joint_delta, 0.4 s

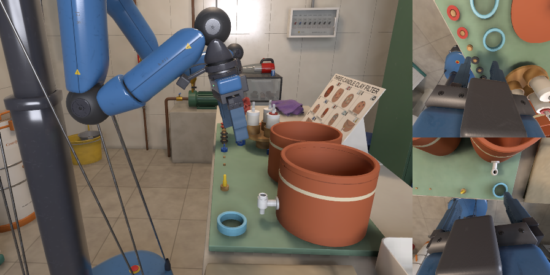R joints 19 -12 139 2 -113 -12, 354 -300 1027, 22 -4 -97, -10 -99 2, 94. L joints 5 24 79 0 -103 35, 576 262 942, 0 0 -100, 65 -76 0, 44. Torso joints 785. Base. Camera 117 -882 1223, 26 91 -33, 96 -28 -1

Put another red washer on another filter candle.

L572487420498595428500
